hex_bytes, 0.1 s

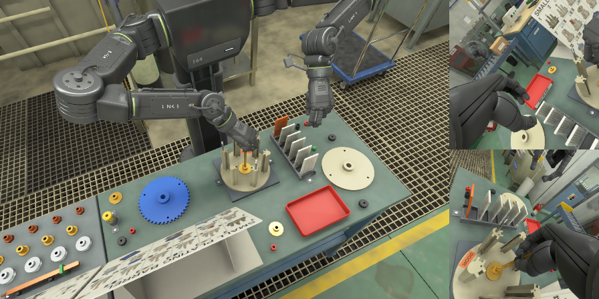R 27 668 470, 0 100 1, 96 0 -28, 7, tips 12 29 104, 20 46 105, 5 51 105, -8 36 47, -18 35 43. L 213 583 502, 0 100 0, -7 0 100, 29, tips 12 -18 105, 19 -60 105, 5 -60 105, -8 -34 55, -18 -32 50. Base. Camera 824, -5 82 57, 100 6 0

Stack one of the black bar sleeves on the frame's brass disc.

80B7FC804800800800EB58007D880D80381A80480182780D800800800800800800800800800800800800A32800800800800800800800800800800800800800800800800800800
